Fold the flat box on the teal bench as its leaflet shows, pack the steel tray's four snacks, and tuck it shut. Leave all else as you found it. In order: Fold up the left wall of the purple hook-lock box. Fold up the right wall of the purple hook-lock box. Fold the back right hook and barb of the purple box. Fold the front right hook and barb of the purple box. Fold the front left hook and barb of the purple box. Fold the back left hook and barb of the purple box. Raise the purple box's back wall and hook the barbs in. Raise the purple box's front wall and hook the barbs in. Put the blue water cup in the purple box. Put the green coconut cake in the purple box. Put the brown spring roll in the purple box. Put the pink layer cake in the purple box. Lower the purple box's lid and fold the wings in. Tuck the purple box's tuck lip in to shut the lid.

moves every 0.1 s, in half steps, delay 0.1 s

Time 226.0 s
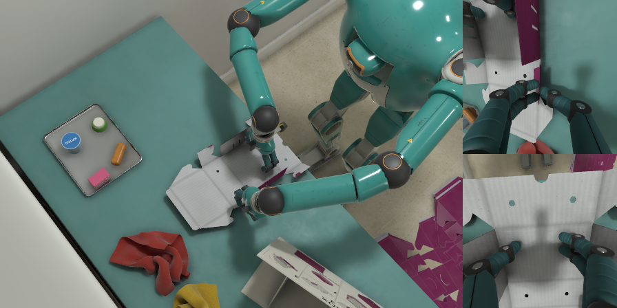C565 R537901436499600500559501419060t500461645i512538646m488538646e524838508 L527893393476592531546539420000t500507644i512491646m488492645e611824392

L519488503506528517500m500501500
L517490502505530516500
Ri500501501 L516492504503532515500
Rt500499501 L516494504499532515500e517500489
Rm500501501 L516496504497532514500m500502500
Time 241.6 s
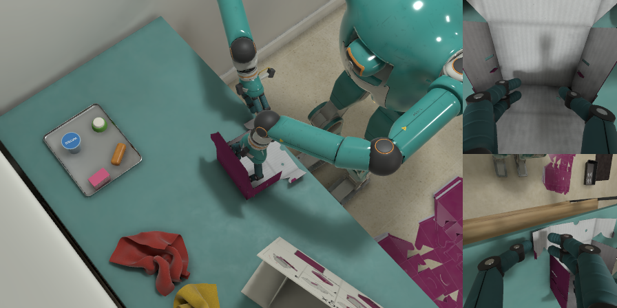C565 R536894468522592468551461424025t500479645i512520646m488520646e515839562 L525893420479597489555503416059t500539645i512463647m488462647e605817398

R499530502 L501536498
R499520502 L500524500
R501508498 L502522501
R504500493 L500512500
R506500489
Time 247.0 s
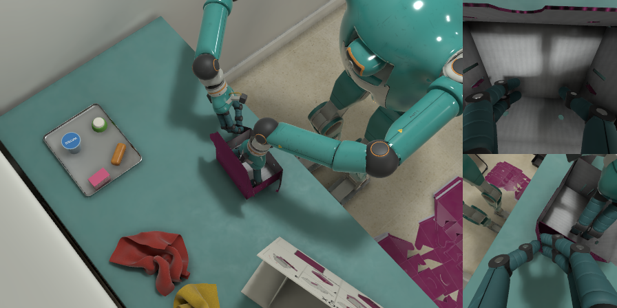C565 R521891456541586468461485409000t500493644i512507645m488508646e515842547 L526900420478597489555503416060t500539645i512461647m488462647e604822398

Rt500521487i500484492m500481490 L504400497498498499500i500502500
Ri500484492 L515408494502494496500t500498500i500504499m500502500e512444491
Rt500520488m500482491 L535442485506484489500t500494499i500505498m500505499
L556476474510472485500t500497500i500504499m500503500
R498502499501500498500 L565496469511468483500t500495500i500504500m500504500
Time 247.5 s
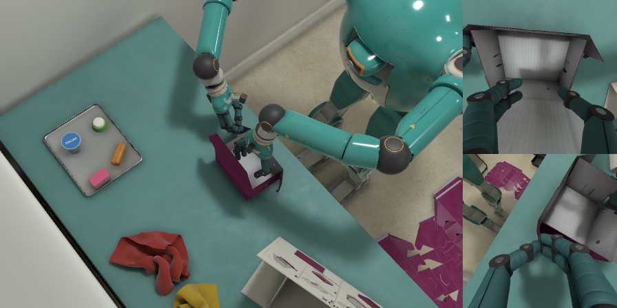C565 R521891456541586468461485409000t500495643i512507645m488507645e515842547 L531880418484598490562502421053t500535645i512465646m488465646e607810395

R498502499502500496500 L567500469510468485500t500488498i500510499m500509499
R498502499502500496500 L573508479509466489500t500499500i500501500m500501500
R499502497502500496500 L573516488504466493500t500491499i500507499m500508499
R499502497505500496500 L547512494502478496500t500502502i500500501m500500501
R498502499505500496500 Lt500502501
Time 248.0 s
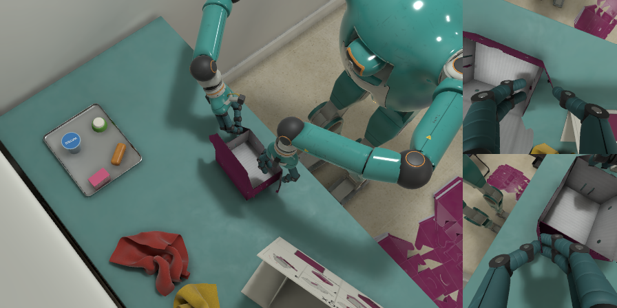C565 R521891455543585469461487409000t500495643i512507645m488507645e515842545 L550881412495600494582500443038t500527644i512472646m488472646e619810386

R496502498502500496500 L500502500
R496502498502500496500 Lm500499500
hold
hold
hold
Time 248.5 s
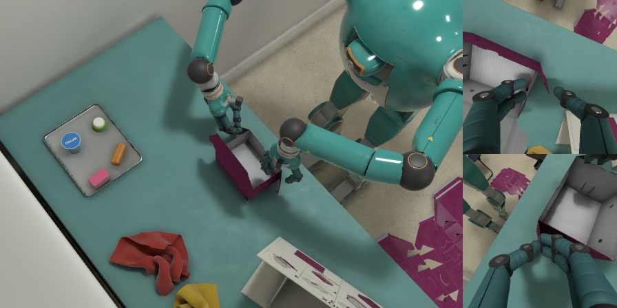C565 R520891455545584471460490409000t500495643i512507645m488507645e515842543 L550881412496600494583500445042t500530646i512471647m488471647e620810385

Rt500518490i500486493m500484492 L499516502t500499500i500501500m500501500e494500503
Rt500515493i500488495m500486494 L497530505t500496499i500504499m500503499
Rt500512494i500490495m500488494 L498538504t500497500i500504500m500504500
Rt500511495i500492496m500489495 L498536499500502500500t500497500i500502500m500502500
Rt500509496i500492497m500490496 L497526501500514500500t500494499i500504499m500504499
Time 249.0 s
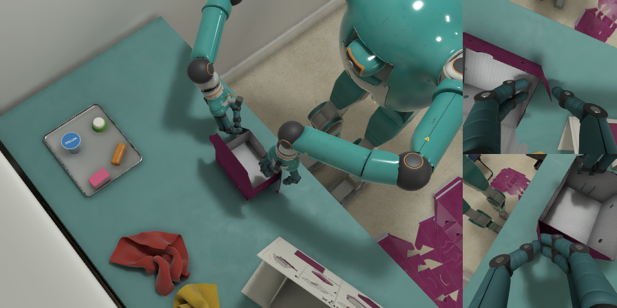C565 R520891455545584471460490409000t500494644i512507645m488507646e515842543 L550888413496600494583500444037t500528645i512474646m488473646e619812386

Ri500493497m500491496 L495512504500526500500t500496500i500505500m500505500
Rt500508496 L493506505500532500500t500496500
Ri500494497m500492496 L493506505500534500500t500493501i500507501m500507501
Rt500507496 L493508505500534500500t500499500i500501500m500501500
Rt500507497 L495506504500530500500t500496499i500504499m500504499
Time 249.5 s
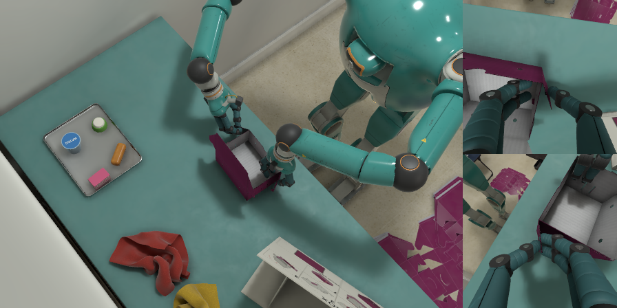C565 R520891455545584471460490409000t500494644i512507646m488507646e515842543 L548891414495600495566500425023t500520645i512481647m488480647e618815386

Ri500494498 L496504503500520500500t500495500i500506500m500505500
Rm500493497 Lt500496500i500504500m500504500
Lt500496500i500504500m500504500
Lt500499500i500502500m500501500
Lt500495499i500504499m500504499
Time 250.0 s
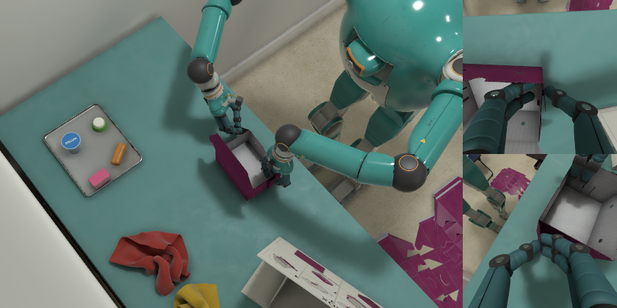C565 R520891455545584471460490409000t500494644i512507646m488507646e515842543 L548892414494600496557500418013t500515645i512486646m488485646e617816387

Lt500491497i500507498m500506498
Lt500490496i500508497m500508497
Lt500492497m500506498
Lt500494498i500504499m500504499
Rt500505498i500497499m500494498
R500500500t500502499i500499499m500498499 Lt500494498i500504499
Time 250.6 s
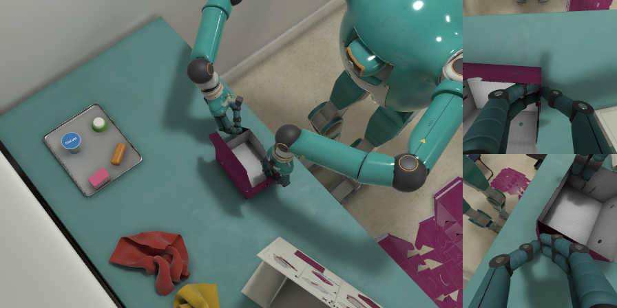C565 R520892455545584471460490409000t500494644i512507646m488507646e515842543 L548892414494600496557500418000t500509643i512492645m488492644e617816387

Rt500499500i500501500m500501500 Lm500503499
Rt500498500i500502500m500502500 Li500505498m500504499
R500500500t500499500i500501500m500500499
Rt500499500i500501500m500501500 Lt500494497
R497496501t500496500i500504500m500503500
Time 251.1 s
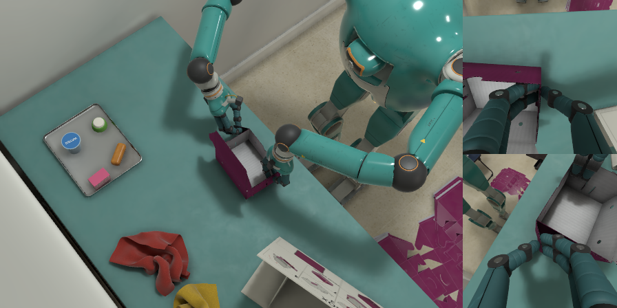C565 R520891455545584471460490409000t500492644i512508646m488510646e515842543 L548892414494600496557500418000t500508644i512492645m488492645e617816387

R495480504t500492500i500507500m500506500e496484503
R493466505t500494501i500505501m500504501e494476503
R491460504501498503500t500493501i500507501m500507501
R494462503502494505500t500495501
R499472497504488514500t500494500i500506500m500506500
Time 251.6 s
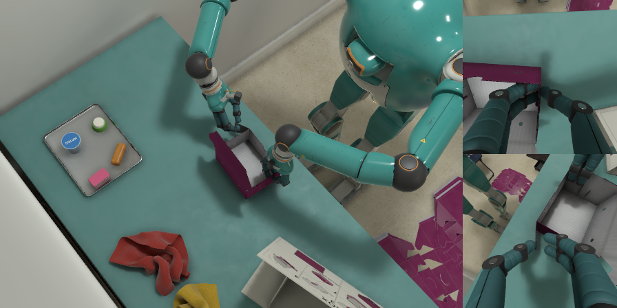C565 R519886456545585472461490409014t500484645i512515646m488515647e514838544 L548892414494600496557500418000t500508643i512492645m488492645e617816387

R505488491506482522500
R509498489506478526500t500495500i500505500m500504500
R507500488508478527500i500504500m500504500
R507502488508480527500t500496500i500504500m500504500
R509502487508478527500t500496500i500504500m500504500
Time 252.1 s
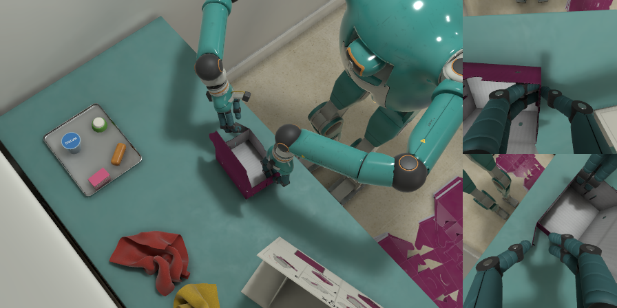C565 R519882455532593483478490403029t500476645i512522647m488522647e514833538 L548892414494600496557500418000t500508643i512492645m488492645e617816387

R509502489508478527500t500496500i500504500m500504500
R509500487505478528500t500496500i500504500m500504500
R509500489505478528500t500497500i500503500m500503500
R509500489508480527500t500496500i500504500m500504500
R508502490506484522500
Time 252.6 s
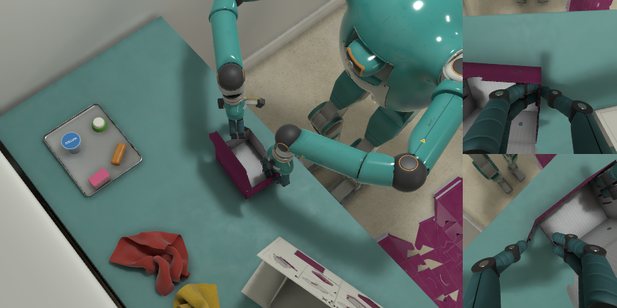C565 R521882451509599493501493400040t500471645i512528647m488528647e514829530 L548892414494600496557500418000t500508643i512492645m488492645e617816387

R506502494505486516500
R505502496504490514500
R503500495503492511500
R502500496502494505500
R501500498501496503500
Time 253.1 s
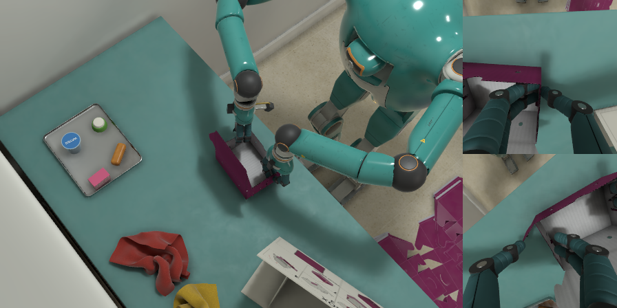C565 R522882450494600499513499401046t500468645i512531647m488531647e515826524 L548892414494600496557500418000t500508643i512492645m488492645e617816387

hold
hold
hold
R507506508500512500500t500498500i500502500m500502500
R512512516500520500500t500499500i500501500m500501500
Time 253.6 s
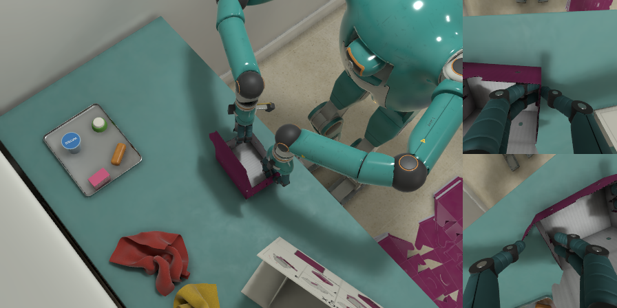C565 R522882449493600499514500401046t500468645i512531647m488531647e516826524 L548892414494600496557500418000t500508643i512492645m488492645e617816387

R511520513500516500500
R504526505500508500500m500499500
R502530501t500504499i500497499m500496499
R500530500t500503500i500497500m500496500 Lt500494498m500505498
R499520497500486500500t500504500i500495500m500495500e501502498
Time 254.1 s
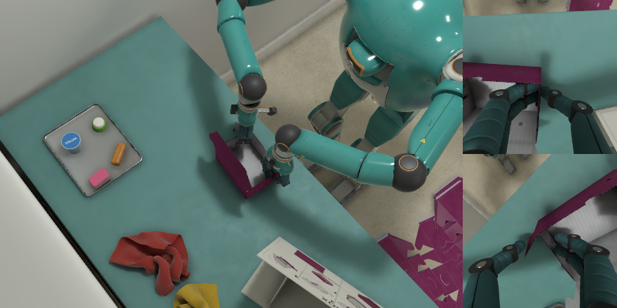C565 R524889452493600500504500400044t500469645i512530646m488530647e516830525 L548892414494600496557500418000t500508643i512492645m488492645e617816387

R500510496500470500500t500504501m500499500
R499504493500464500500t500504501i500496501m500501500
R499506493500464500500t500508500i500492500
R499504493499464502500t500502500i500499500m500497500
R501504494499464502500t500505498i500496499m500492499
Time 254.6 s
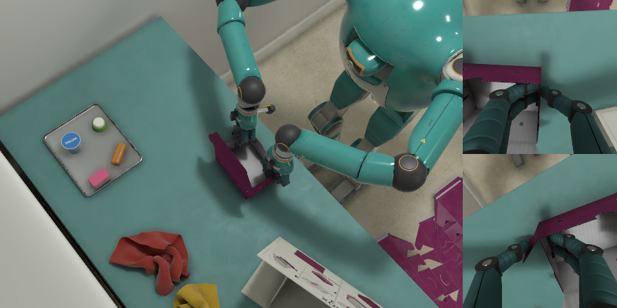C565 R524892450493600498531500405033t500476646i512523647m488529647e516830525 L548892414494600496557500418000t500508644i512492645m488492645e617816387

R502504492500464500500t500505500i500495500m500493500
R499504493500466500500i500490500m500488500
R500502496500480500500i500496500m500490500
R498502499500494500500t500505500i500495500m500495500
R500500500t500501500i500499500
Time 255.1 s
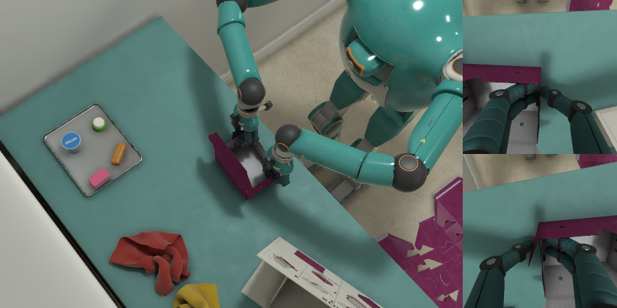C565 R524892449494600497555500416018t500481646i512516647m488515647e516830524 L548892414494600496557500418000t500508644i512492645m488493645e617816387

Rt500504498i500496499m500498499
Rt500508497i500494498m500494498
Rt500511496i500492497m500492497
hold
Rt500505498i500495499m500496499
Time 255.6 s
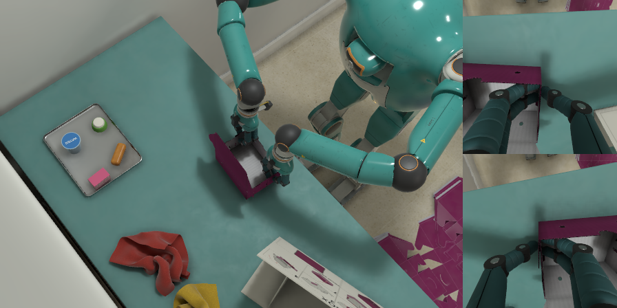C565 R524892449494600496554500416001t500491643i512509644m488509644e516830524 L548892414494600496557500418000t500508644i512492645m488492645e617816387

Rm500496499
Rt500504499
Ri500496499m500496499
Rt500503499i500497499m500497499
Rt500501500i500499500m500499500
Rt500500499i500501500m500500499 Lt500495498i500504499m500504499
R500490500t500498500i500502500m500502500 L502500501500502500500t500498500i500501500m500501500
R500478500t500500499i500499499m500499499 L501500503t500501500i500499500m500499500
R500472500t500499500i500501500m500501500 L500500504500504500500t500502500i500498500m500498500
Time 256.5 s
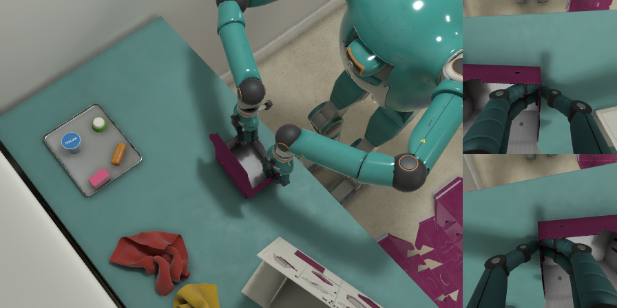C565 R524891449494600496554500416002t500490643i512509645m488510645e516830524 L548892415494600496556500417000t500508644i512492645m488492645e617816387

R500474500t500496500i500504500m500504500 L500496504t500499499i500501499m500501499
R500474500t500495500i500505500 L501478503500502500500t500500499i500500499m500499500
R500474500t500495501i500506501m500505501 L500460500t500503500i500497500m500496500
R500470504t500493502i500508501m500507501 L500450500t500512501i500489501m500490501e504466500
R496466507500498500500t500493502i500508501m500508501 L504448497t500508501i500493501m500494501
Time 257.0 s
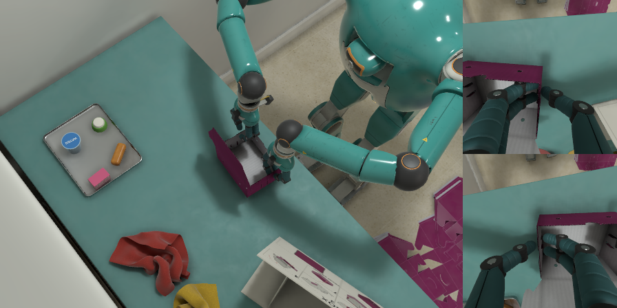C565 R524884449494600496554500416012t500485643i512514645m488514645e515826524 L548886415494600496555500416005t500511644i512489645m488489645e618813387

R490454515499498502500t500488502i500512501m500512501 L510438485499500502500t500512501i500488501m500487501
R485448524499500502500m500510501e490466526 L517436477499500502500t500511501i500489501m500488501
R489460519 L513454480
R495482509499500502500t500497500i500503500 L507480492t500505500i500495500
L502496496i500497500
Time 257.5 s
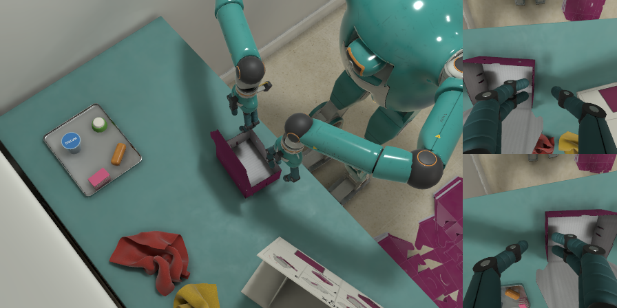C565 R522873453493600495555500416038t500472646i512527646m488527646e514820529 L551872412493600496555500416037t500528646i512474647m488474646e623805384

R498498499 L499498497
L499500497499500502500m500499500
L500500500
hold
hold
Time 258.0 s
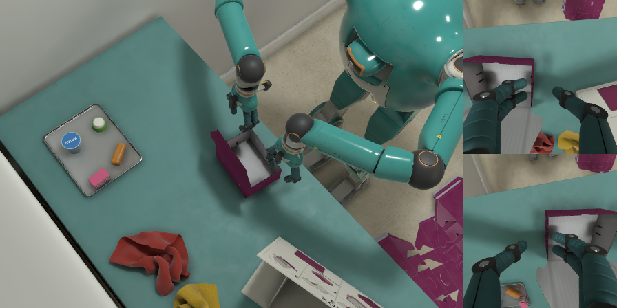C565 R521872453492600495555500416039t500471645i512528646m488528646e514819529 L551872411492600495555500416040t500529645i512472647m488472646e623805384

R474496538500502500500t500496500i500504500m500504500 L500500500
R450492575501506503500
R436490592500506504500t500490500i500510500m500510500
R436490591500506504500t500496500i500504500m500504500
R437490589502506505500t500490500i500510500m500510500
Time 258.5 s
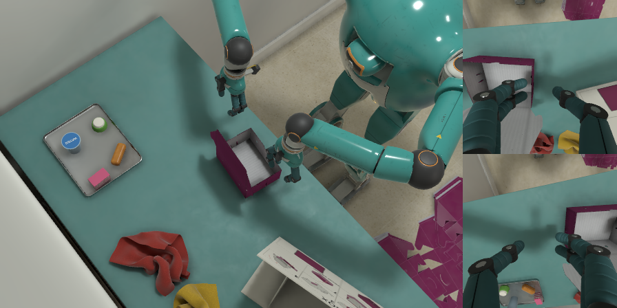C565 R511871468490599495552501415053t500464645i512534646m488534647e512818542 L551872411492600495555500416040t500529645i512472647m488472646e623805384

R438490587502506505500t500496500i500504500m500504500e506478585
R440492588501506503500t500491500i500509500m500510500e511476584
R439492590501506503500t500497500i500504500m500504500e516480584
R438490587502506505500t500494500i500507500m500506500e519480577
R438490587502506505500i500504500m500504500e522480572
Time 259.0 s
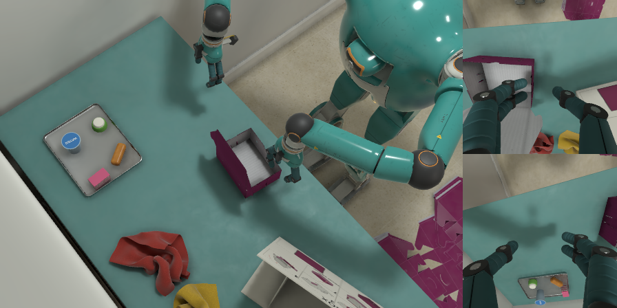C565 R495869492486599497547504412070t500456646i512543647m488543647e514813566 L551872411492600495555500416040t500529645i512472647m488472646e623805384

R437488589500506504500e525478566
R440492588501506503500e526480560
R437490589502506505500
R443492583502506505500
R465496551
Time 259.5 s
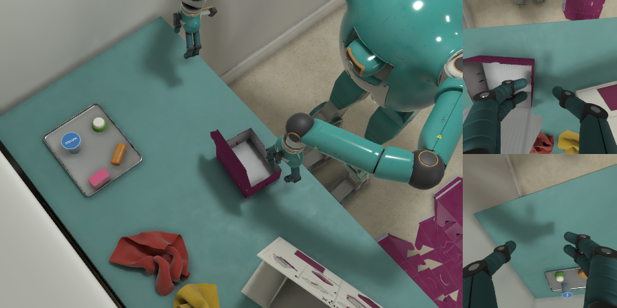C565 R479866517482598498542506409077t500453646i512546647m488547647e521807583 L551872411492600495555500416040t500529645i512472647m488472646e623805384

R488496518
R497500501
hold
B500499501
B502496508
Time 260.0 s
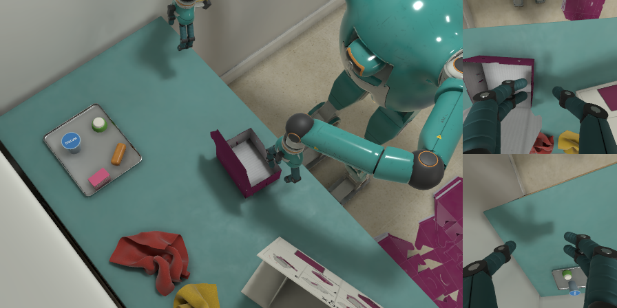C565 R475865521481598499541507409077t500452646i512546647m488547647e523806587 L551872411492600495555500416040t500529645i512472647m488472646e623805384

B506490521
B510483537
B514477550
B517473560
B520469568
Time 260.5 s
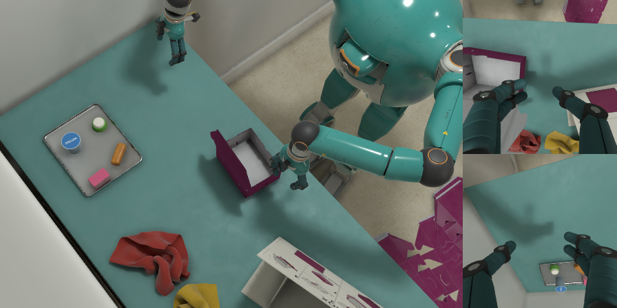C565 R467865504482598497552507415077t500452646i512546647m488547647e509806577 L555872404493600494565500424040t500529645i512472647m488472646e629805386

B521468572
B521468572
B519469568
B517472562
B514477551
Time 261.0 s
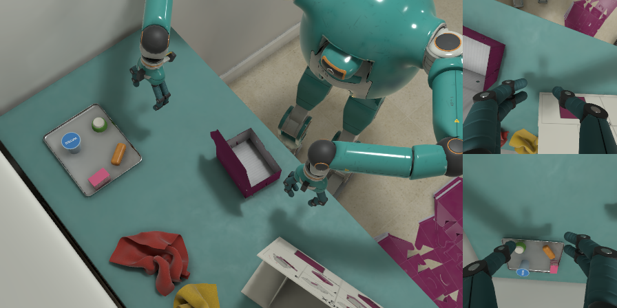C565 R455865465483598492572507431077t500452646i512546647m488547647e477806546 L565872391495600493582500443040t500529645i512472647m488472646e642805392

B511483538
B507489524
hold
hold
hold
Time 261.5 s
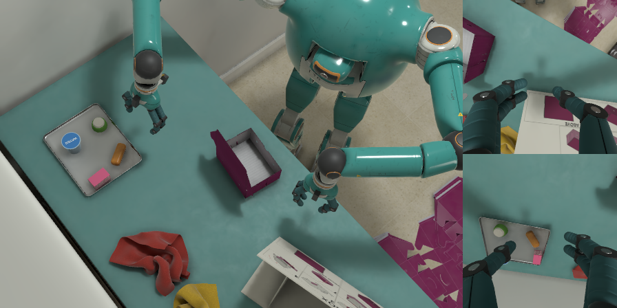C565 R453865449484598490579507439077t500452646i512546647m488547647e464806529 L570872386495600492587500452040t500529645i512472647m488472646e648805397

hold
hold
hold
hold
R494498499
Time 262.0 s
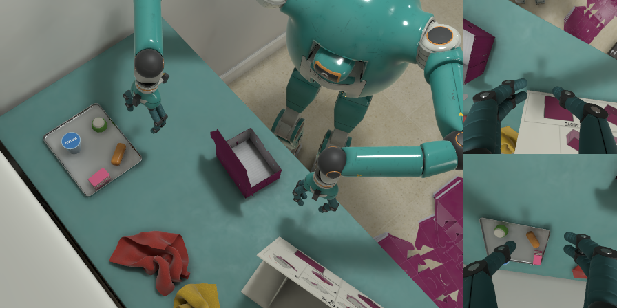C565 R453865449484598490579507439077t500452646i512546647m488547647e465806529 L571872387495600492587500451040t500529645i512472647m488472646e648805397

R461494497501498503500
R425490491499494506500
R406492489499492506500
R403494490499492506500
R404498488498494508500
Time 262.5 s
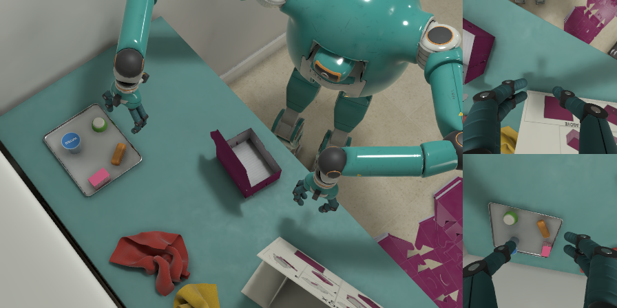C565 R437864448481598490581509442077t500452646i512546647m488547647e464808527 L571872387495600492587500451040t500529645i512472647m488472646e648805397

R404500488498494508500
R406508489500492509500
R406518489499492511500
R412536490497494510500
R421552491498494508500
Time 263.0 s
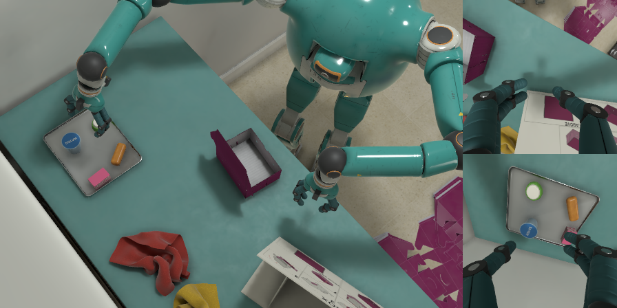C565 R411866445476596487584514448077t500452646i512546647m488547647e464812517 L571872387495600492587500451040t500529645i512472647m488472646e648805397

R432564490498494508500
R445566492500494509500
R468544496
R488518498
R496504498498500504500
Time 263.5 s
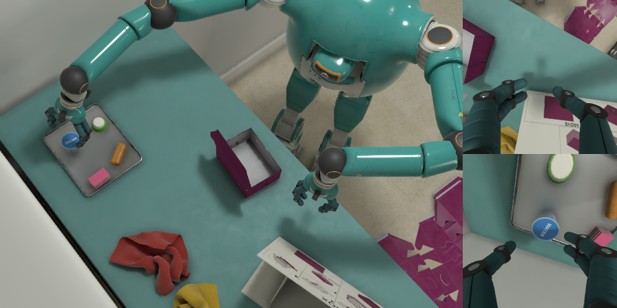C565 R397879444472595486586518452077t500452646i512546647m488547647e466821506 L571872387495600492587500451040t500529645i512472647m488472646e648805397

hold
hold
R498502499
hold
hold
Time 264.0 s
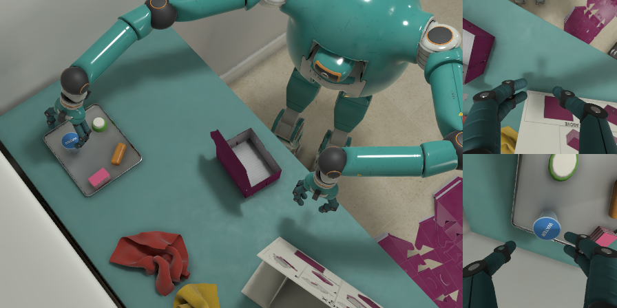C565 R397880444471594485585519451077t500452646i512546647m488547647e466822506 L571872387495600492587500451040t500529645i512472647m488472646e648805397

hold
hold
R502498501
hold
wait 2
R506526501
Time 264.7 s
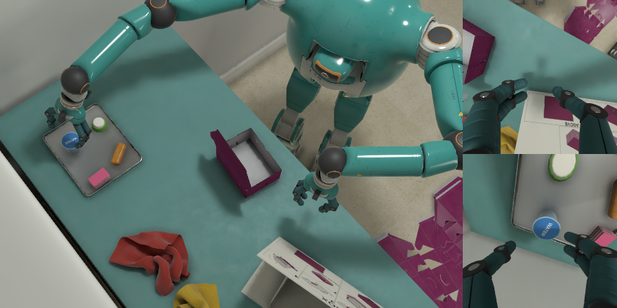C565 R397880444470594485585519452077t500452646i512546647m488547647e466822506 L571872387495600492587500451040t500529645i512472647m488472646e648805397

R512548502e496512511
R509552500
R503540499
R503538499
R500532500t500502500i500498500m500497500
